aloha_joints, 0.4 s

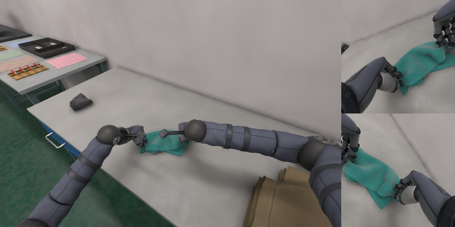R joints 68 30 -86 106 32 -76 76, 549 -55 848, 3 0 -100, 100 9 3, 2, tips 15 37 125, 21 54 126, 3 54 126, -12 47 122, -27 49 109. L joints 23 25 -27 107 29 -72 30, 552 123 828, 2 -25 -97, -99 16 -6, 2, tips 15 -35 125, 22 -53 126, 4 -51 125, -13 -47 122, -28 -49 110. Torso joints 669. Base. Head 0 42. Camera 134 0 1387, 74 0 -67, 0 -100 0
[0.394, 0.444, -0.475, 1.874, 0.501, -1.251, 0.518, 0.02, 0.015, -0.035, 0.125, 0.022, -0.053, 0.126, 0.004, -0.051, 0.125, -0.013, -0.047, 0.122, -0.028, -0.049, 0.110, 1.182, 0.529, -1.509, 1.845, 0.557, -1.324, 1.322, 0.02, 0.015, 0.037, 0.125, 0.021, 0.054, 0.126, 0.003, 0.054, 0.126, -0.012, 0.047, 0.122, -0.027, 0.049, 0.109, 0.669, 0.000, 0.000, 0.000, -0.001, 0.731]

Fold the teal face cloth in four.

[0.377, 0.461, -0.452, 1.874, 0.556, -1.200, 0.485, 0.00, 0.017, -0.053, 0.118, 0.020, -0.042, 0.121, 0.004, -0.047, 0.123, -0.013, -0.047, 0.122, -0.027, -0.049, 0.110, 1.172, 0.482, -1.508, 1.842, 0.543, -1.391, 1.372, 0.00, 0.016, 0.053, 0.120, 0.020, 0.044, 0.123, 0.004, 0.048, 0.123, -0.012, 0.047, 0.122, -0.027, 0.049, 0.109, 0.669, 0.000, 0.000, 0.000, -0.001, 0.732]
